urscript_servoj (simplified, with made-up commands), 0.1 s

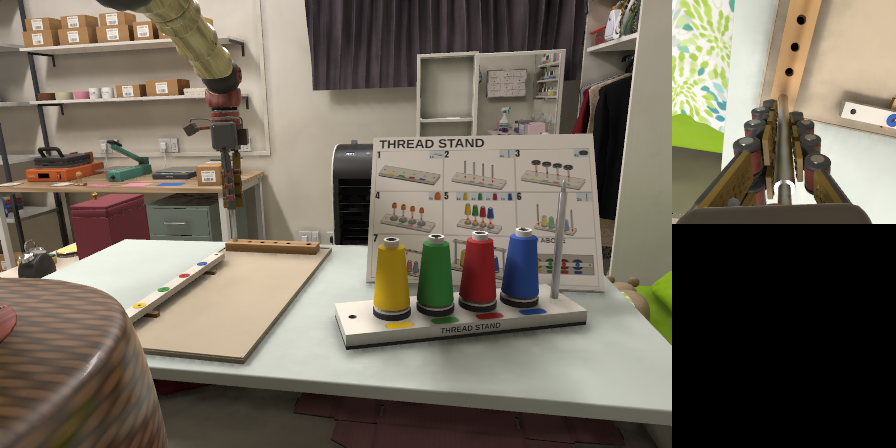R joints -6 60 12 39 0 68 84, 852 82 927, -1 0 -100, -98 -20 1, 11. Torso joints 260. Base. Camera -169 -351 1142, 95 18 -25, 17 -98 -3
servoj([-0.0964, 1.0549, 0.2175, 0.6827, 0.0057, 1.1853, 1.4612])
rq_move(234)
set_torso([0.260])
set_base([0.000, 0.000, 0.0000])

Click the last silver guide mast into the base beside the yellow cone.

rq_move(255)
set_base([0.000, 0.000, 0.0001])
